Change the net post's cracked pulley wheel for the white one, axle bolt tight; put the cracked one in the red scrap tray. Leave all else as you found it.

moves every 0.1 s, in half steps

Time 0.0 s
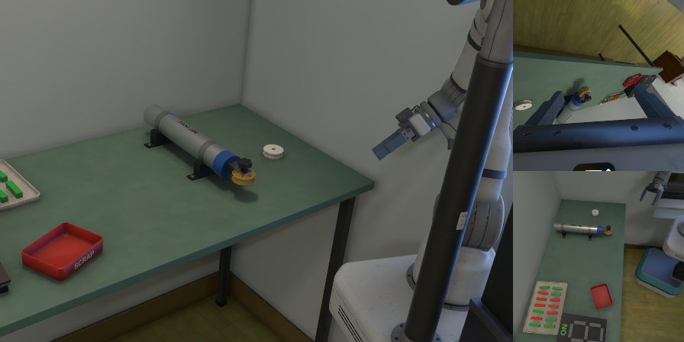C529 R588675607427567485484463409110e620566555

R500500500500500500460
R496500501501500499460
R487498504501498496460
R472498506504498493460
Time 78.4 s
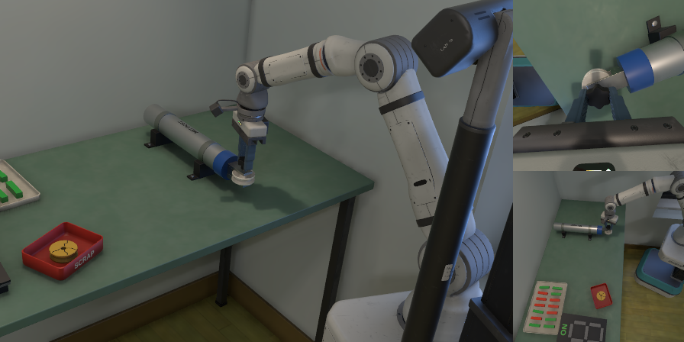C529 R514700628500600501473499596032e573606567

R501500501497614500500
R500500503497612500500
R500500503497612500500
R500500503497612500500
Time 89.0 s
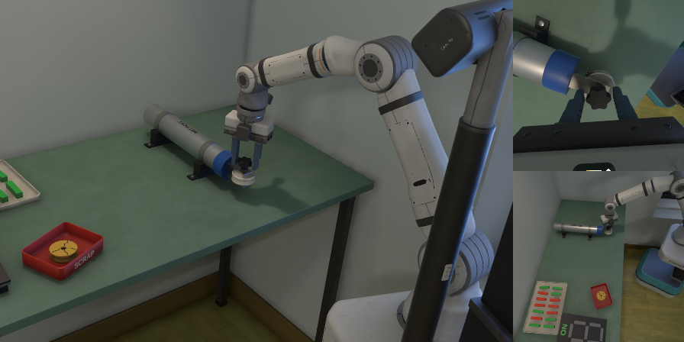C529 R514701628500600500596500472044e573606567

R501498499500392500500
R501498499501394501500
R500500500501394501500
R500500500500392500500
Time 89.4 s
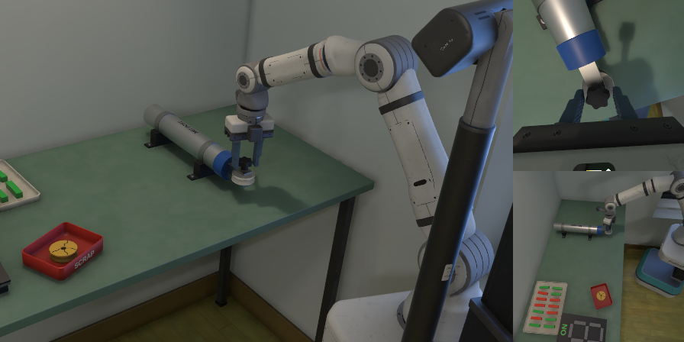C529 R514700628499600500592500539044e573606567

R500500500500392500500
R500498500500392500500
R500500500500394500500
R500500500500394500500
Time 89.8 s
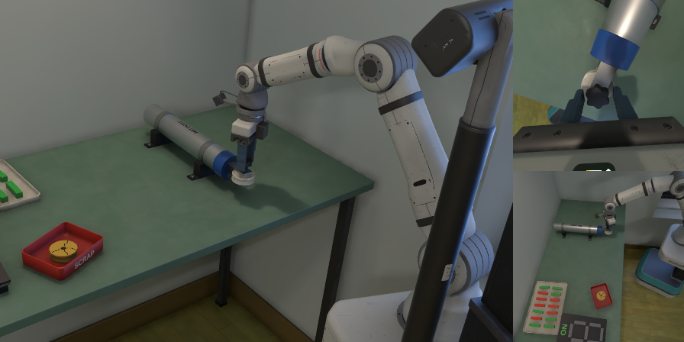C529 R514700628500600500529500596044e573606567

R500500500500392500500
R501498499501392501500
R500500500501392501500
R500500500500394500500
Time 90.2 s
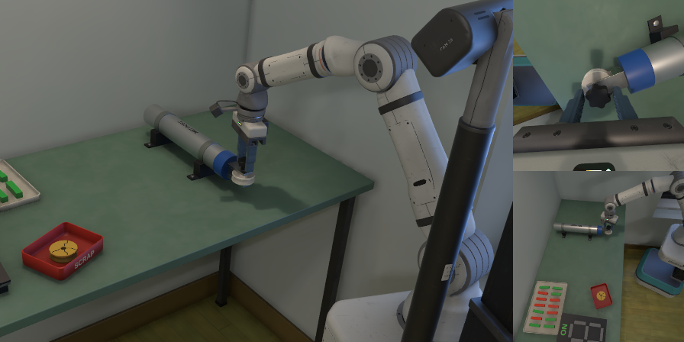C529 R514700628500600500454500589044e573606567

R500500500500394500500
R500500500500392500500
R501498499500394500500
R500500500500400500500
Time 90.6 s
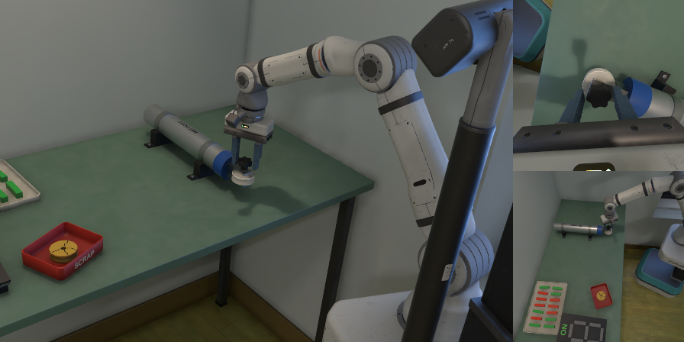C529 R514700628501600500405501531044e573606567

R500500500499412501460
R500500500499444501460
R500500500501474501460
hold
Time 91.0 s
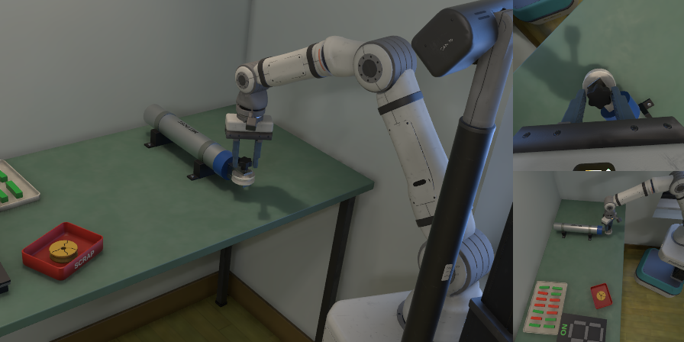C529 R514701628500600500401500488035e573606567

R501498499500498500465
hold
hold
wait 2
R501498499499536499500
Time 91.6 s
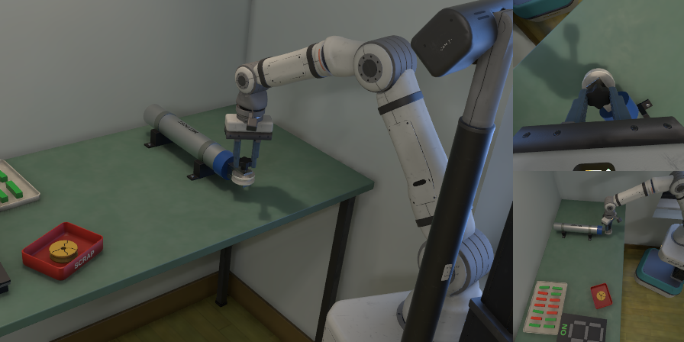C529 R514701628500600500401500487032e573606567

R501498499499574499500
R501498499499596499500
R501498499499604499500
R501498499499606499500
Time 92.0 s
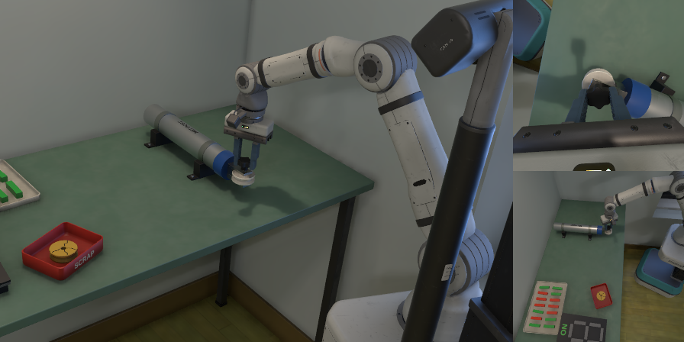C529 R514701628500600500412500547032e573606567

R501498499499608499500
R500498500499608499500
R500498500499608499500
R500498500499606499500
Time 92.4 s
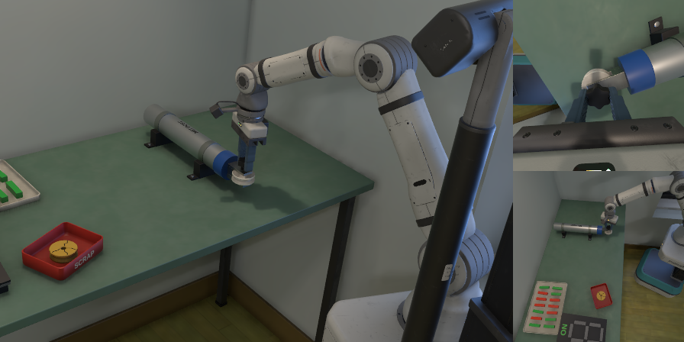C529 R514701628500600501470500595032e573606567

R500498500497606500500
R500498500497608500500
R499498501497608500500
R499498501497608500500
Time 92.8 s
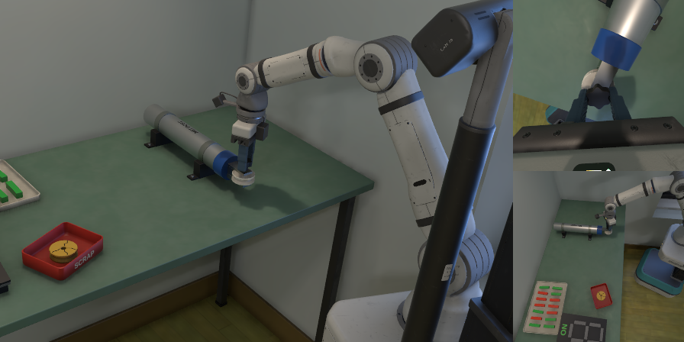C529 R514701628500600500545500589032e573606567

R499498501499608501500
R500498503499608501500
R500498503499608501500
R500498503499608501500
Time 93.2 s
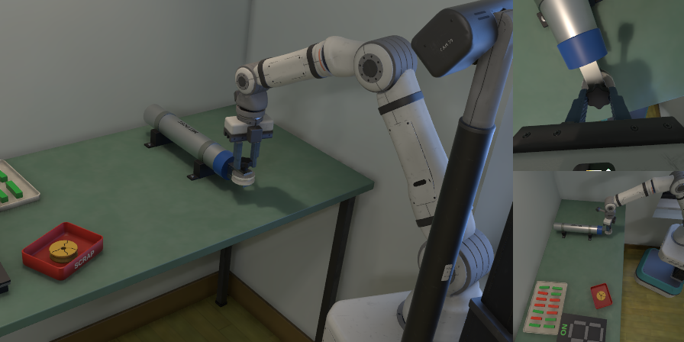C529 R514701628500600500591500541032e573606567

R500498503500608500500
R501498504500606500500
R501498504500606500500
R501498504500608500500
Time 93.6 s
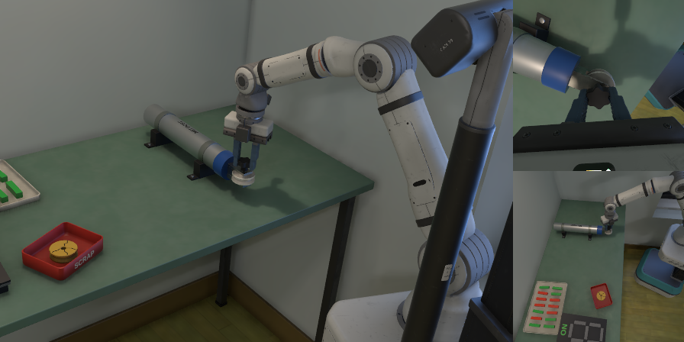C529 R513701628500600500590500456032e573606567

R503498503500608500500
R503498503500608500500
R503498503500608500500
R503498503500608500500
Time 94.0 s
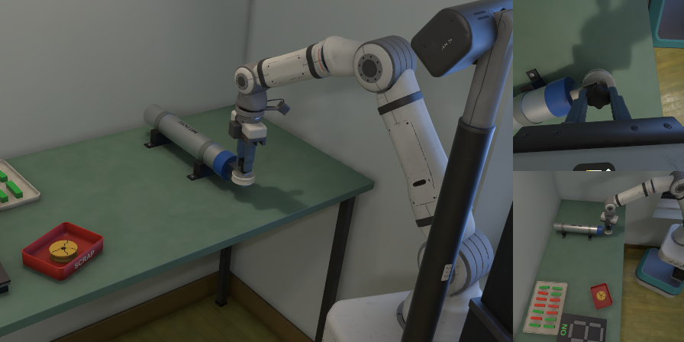C529 R513701628500600501533501406032e573606567

R503498503500606500500
R504498501500600500500
R504498501500588500512
R503498500500556500500
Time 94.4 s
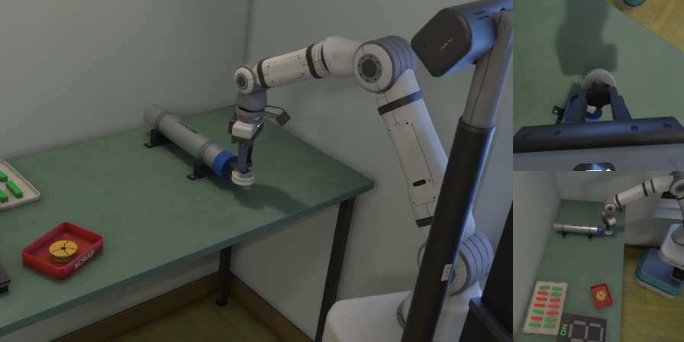C529 R513701628500600501463501407032e573606567

R503498500500526500500
hold
hold
hold
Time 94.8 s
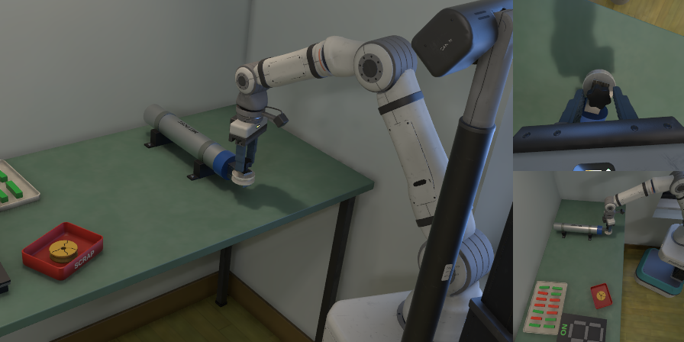C529 R514701628500600501453501412044e573606567

hold
R500500500500464500500
R500500500500428500500
R500500500500406500500
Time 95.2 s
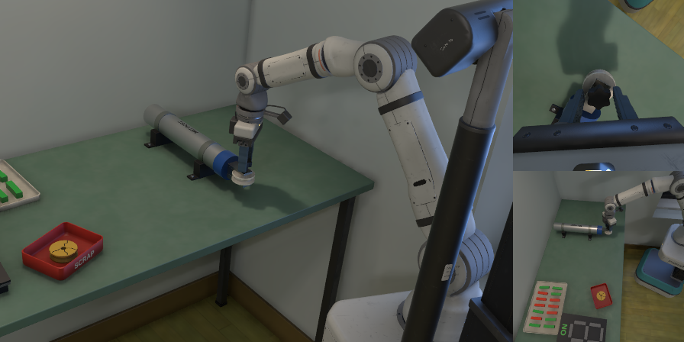C529 R514701628500600501476501403044e573606567

R500500500500398500500
R500500500500392500500
R500498500500392500500
R500498500499392501500
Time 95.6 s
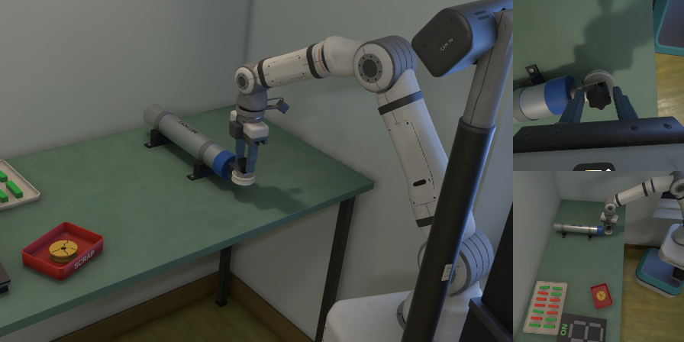C529 R514701628500600501558500418044e573606567

R500498500499392501500
R500500500500392500500
R501500499500392500500
R501500499500392500500
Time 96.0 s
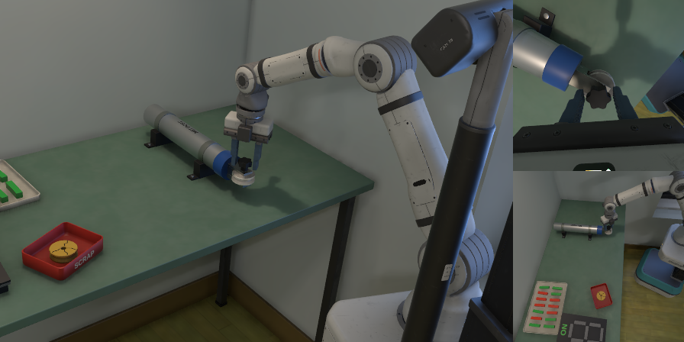C529 R514701628500600500596500473044e573606567

R500500500500392500500
R500500500501392501500
R500500500501392501500
R500498500500394500500
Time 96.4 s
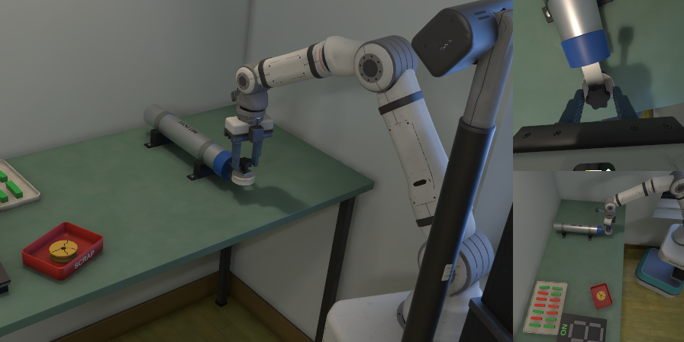C529 R514701628500600500587500549044e573606567

R500498500500394500500
R500500500500392500500
R501500499500392500500
R500500500500392500500
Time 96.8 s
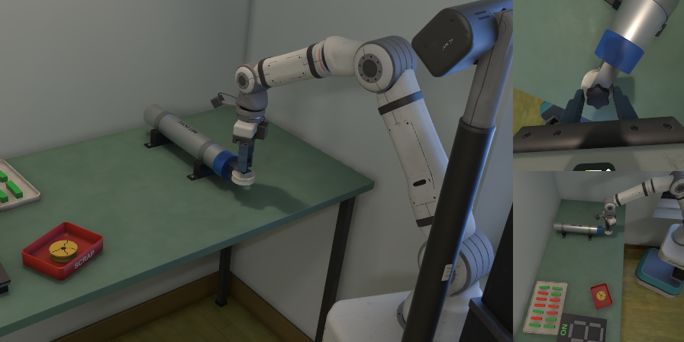C529 R514701628500600500519500598044e573606567

R500500500500392500500
R500500500500392500500
R500500500500392500500
R500500500501392501500
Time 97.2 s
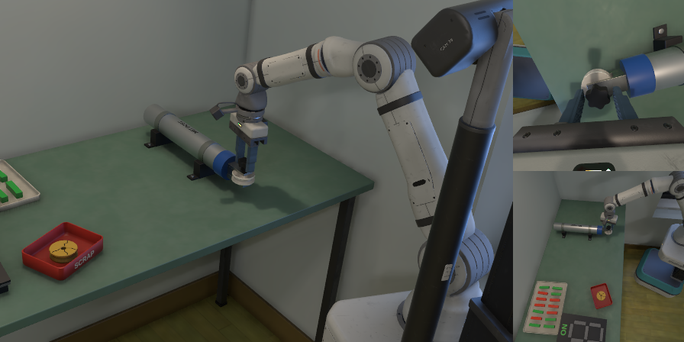C529 R514701628501600500444501583044e573606567

R500498500500392503500
R501498499500392500500
R500500500500394500500
R500500500500400500500
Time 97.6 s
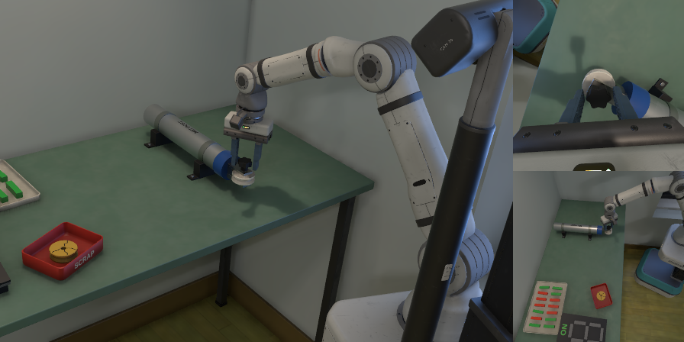C529 R514701628500600500402500520044e573606567

R500500500500412500460
R500500500500444500460
R500500500500474500460
R500498500500492500460
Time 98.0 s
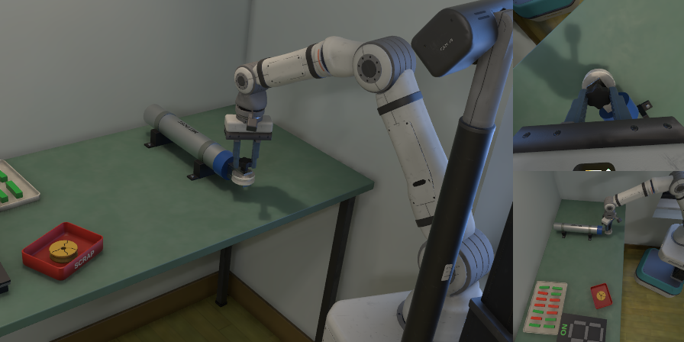C529 R514701628501600500401501485033e573606567

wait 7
R503498500
hold
hold
R503498500500536500500
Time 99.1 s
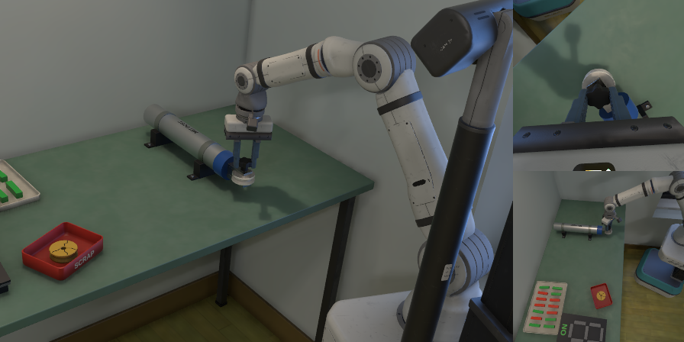C529 R514701628501600500401501487032e573606567

R503498500500572500500
R501498499500596500500
R501498499500604500500
R501498499500608500500
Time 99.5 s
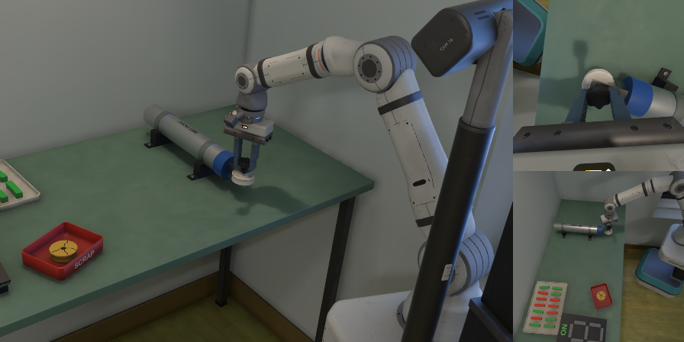C529 R514701628500600500415500553032e573606567

R501498499500608500500
R500498500500608500500
R500498500500608500500
R500498500500608500500
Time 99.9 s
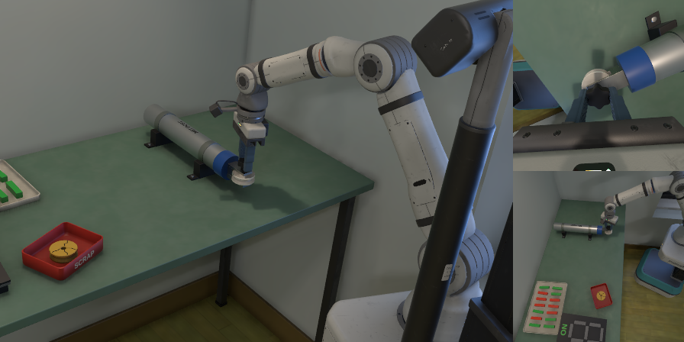C529 R514701628500600500477500597032e573606567

R500498500499608499500
R500498500499608499500
R500498500499608499500
R499498501499608499500
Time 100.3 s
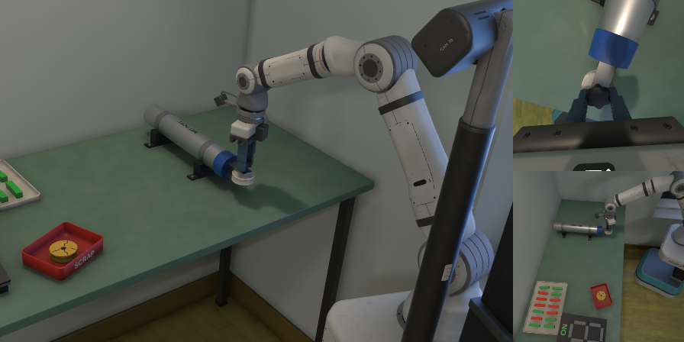C529 R514701628500600500553500585032e573606567

R500498503499608499500
R500498503499608499500
R500498503499608499500
R500498503499608499500
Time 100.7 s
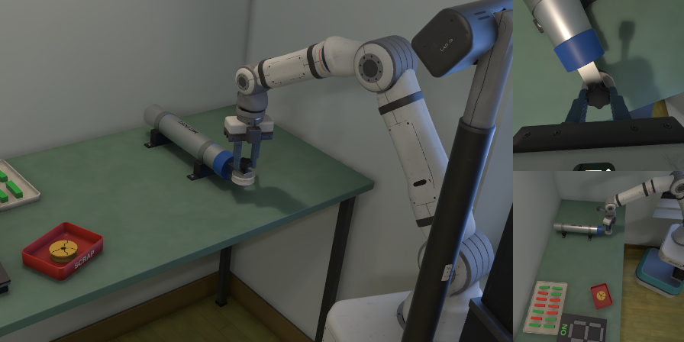C529 R514701628500600501597500523032e573606567

R500498503499608499500
R500498503499608499500
R503498503497608500500
R503498503497608500500
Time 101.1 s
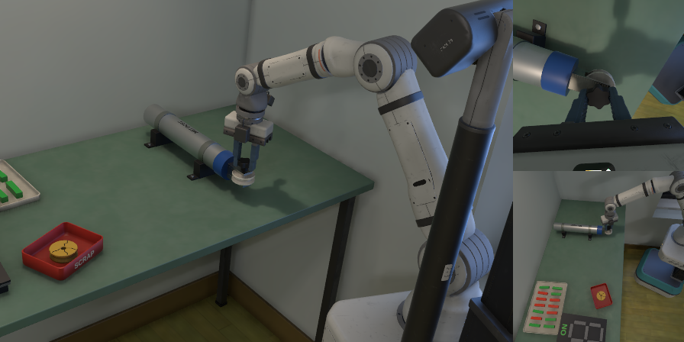C529 R513701628500600501586501448032e573606567

R503498503499608499500
R503498503499608499500
R503498503499608499500
R503498503499608499500
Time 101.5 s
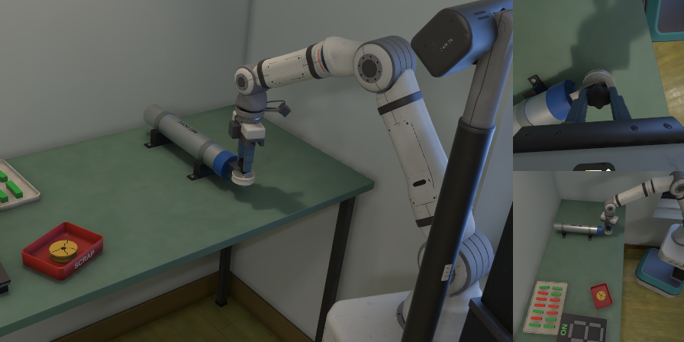C529 R513701628500600501524501403032e573606567

R503498503499608499500
R504498501500600500500
R503498500499588501512
R503498500497558500500
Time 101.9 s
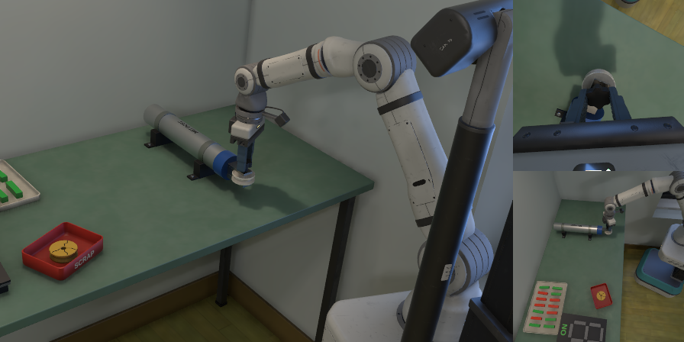C529 R513701628500600501458501409033e573606567

R503498500500526500500
R501498501500508500500
hold
R500500500
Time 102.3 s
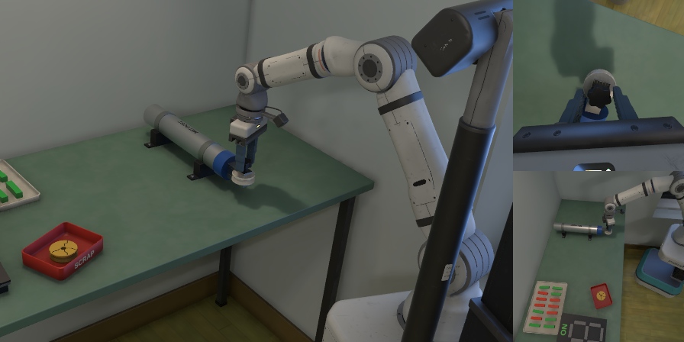C529 R514701628500600500452500412044e573606567

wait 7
R500500500
hold
hold
R500500500500464500500
R500500500500428500500
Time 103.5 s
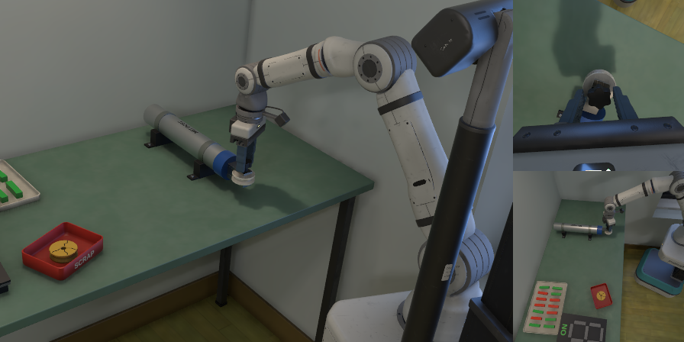C529 R514701628500600500468500405044e573606567

R500500500500404500500
R499500499500394500500
R499500499499390501500
R500498500499390501500
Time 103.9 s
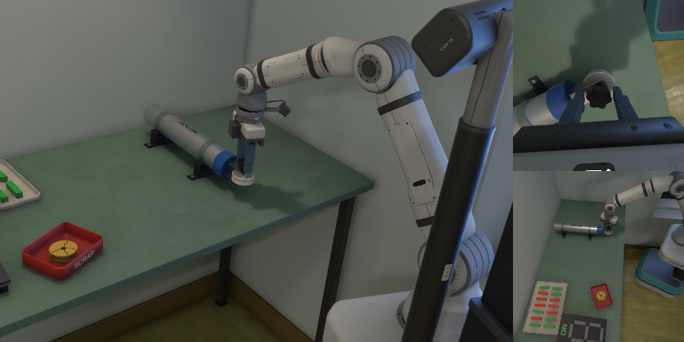C529 R513701628500600500542500409044e573606567

R503498500500390500500
R501498499501390501500
R499500499501390501500
R500500500500390500500
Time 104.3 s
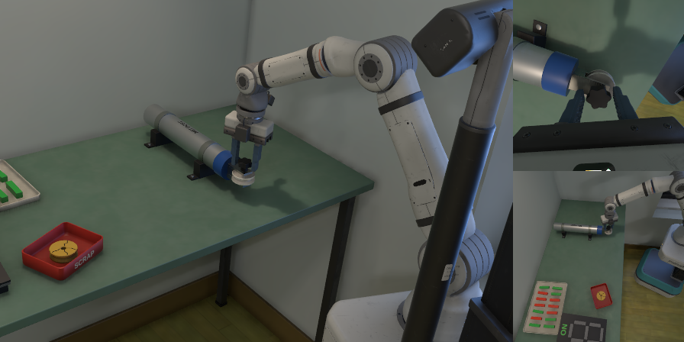C529 R514701628499600500590501457044e573606567

R500500500500390500500
R500500500500390500500
R500500500500390500500
R500500500500390500500
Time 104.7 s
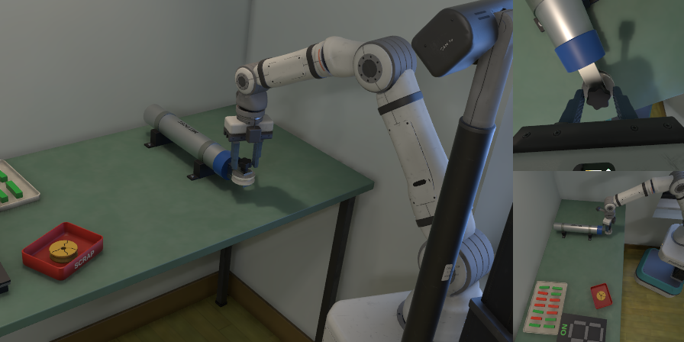C529 R513701628500600500590500544044e573606567

R500500500500390500500
R501498499500390500500
R500498500500390500500
R500500500500390500500
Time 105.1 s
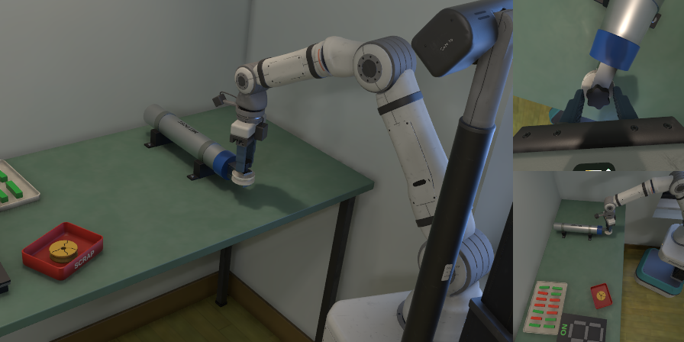C529 R514701628500600500540500591044e573606567

R500500500500390500500
R500500500500390500500
R500500500500398503500
R500500500499412501460
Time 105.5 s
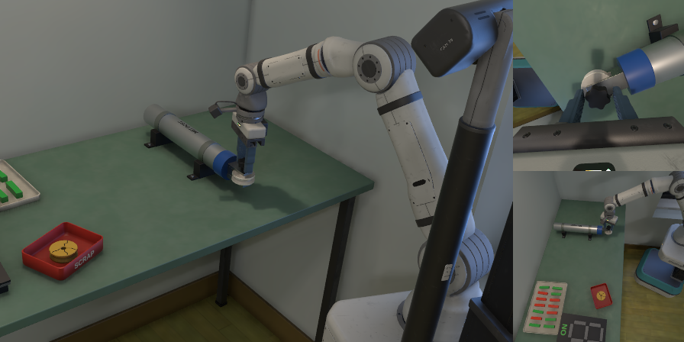C529 R513701628500600500457500590044e573606567

R501498499500444500460
R500498500500474500460
R500500500500492500460
hold
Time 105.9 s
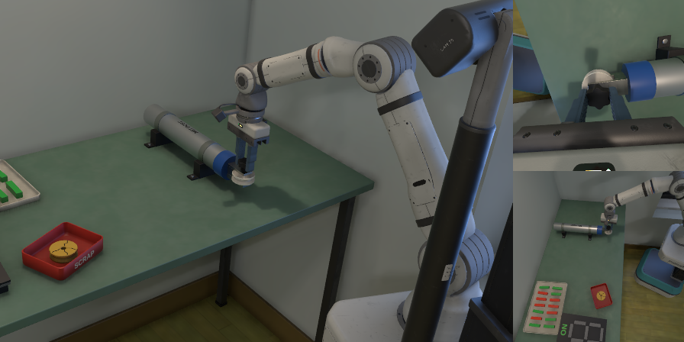C529 R514701628500600499441501581032e573606567

hold
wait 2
R501500501500536500500
R501500501500572500500
R501500501501594499500
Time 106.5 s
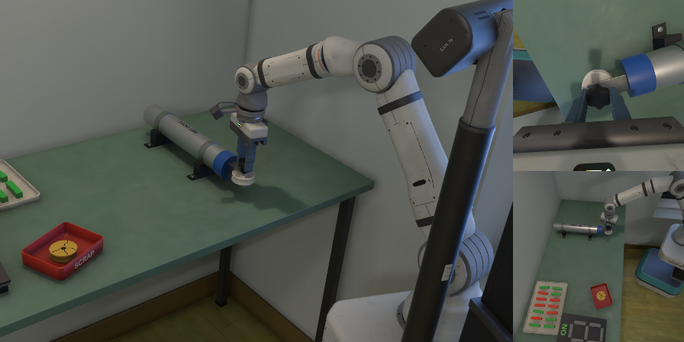C529 R514701628500600499455501589032e573606567

R501500501501600499500
R501500501500604500500
R501500501500604500500
R501500501500602497500
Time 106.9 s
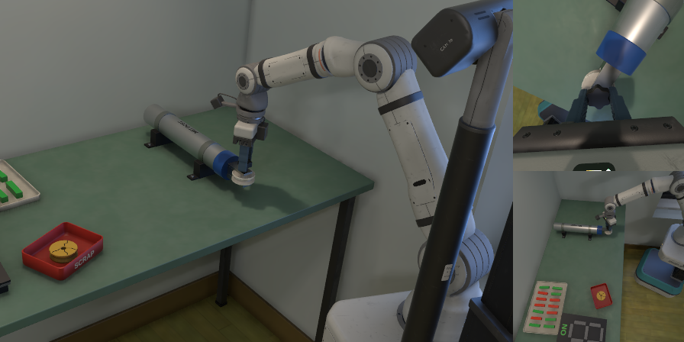C529 R514701628499600500534500594032e573606567

R501500501499602499500
R501500501499602499500
R501500501499604499500
R501500501499604499500
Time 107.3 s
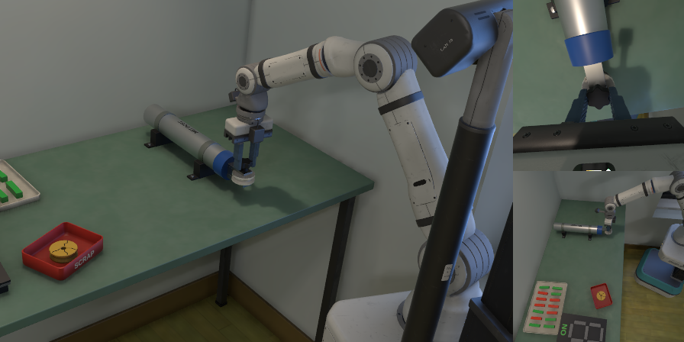C529 R514701628499600500589501546032e573606567

R501500501499602499500
R501500501499602499500
R501500501499602499500
R501500501499602499500
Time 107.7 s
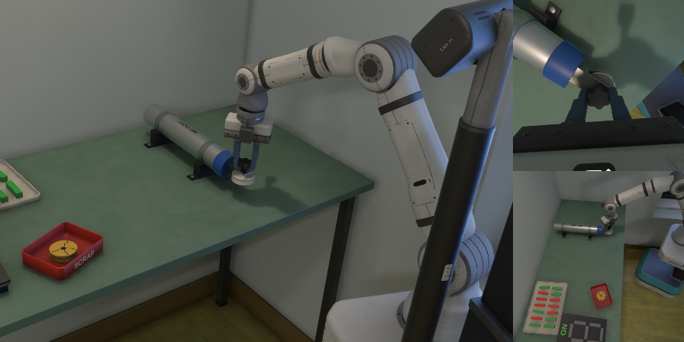C529 R514701628499600501597501474032e573606567

R501500501499604499500
R500500500497604500500
R500500500497602500500
R500500500497594500500
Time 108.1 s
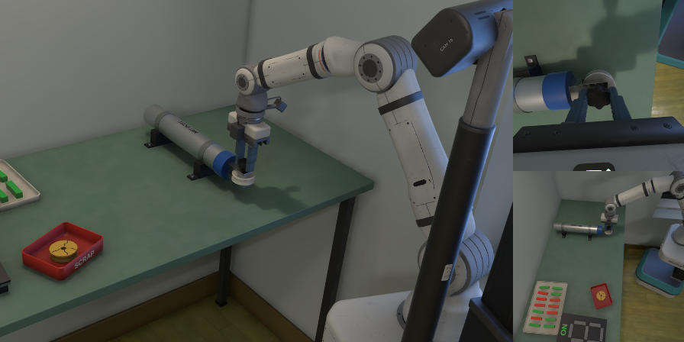C529 R514701628500600501554501416032e573606567

R500500500497586500500
R500500500497572500500
R500500500497560500500
R500500500497548500500
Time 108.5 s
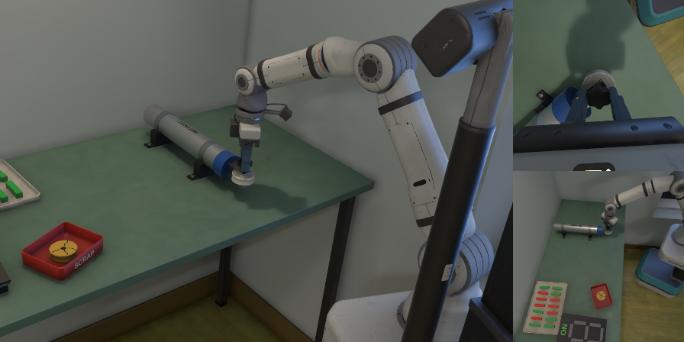C529 R514701628500600501504501400032e573606567

R500500500497538500500
R500500500497528500500
R500500500497522500500
hold
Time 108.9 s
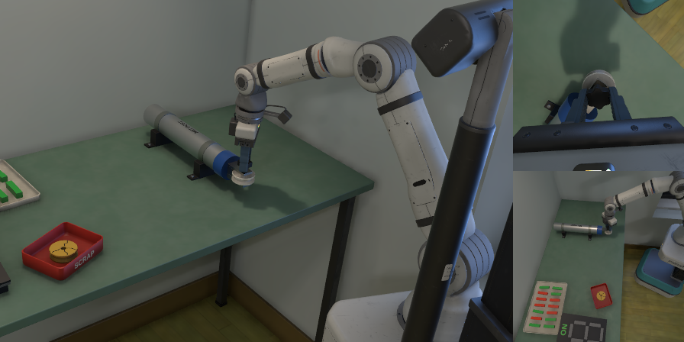C529 R514701628501600500485500401032e572606567

hold
hold
R500500500500510500528
hold
hold
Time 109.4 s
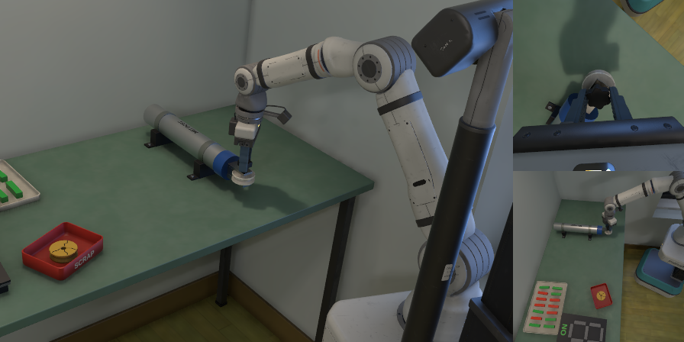C529 R514701628501600500483500401034e572606567

hold
hold
hold
hold
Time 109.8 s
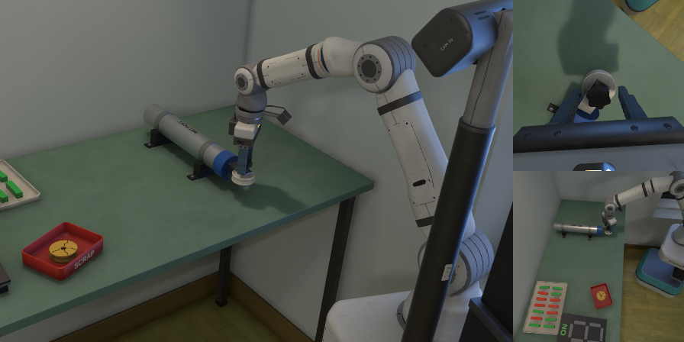C529 R514701628501600500480500402060e572606567

hold
R500488500501498501500
R500476500501496501530
R500460500504488504500
R500452500509476508500
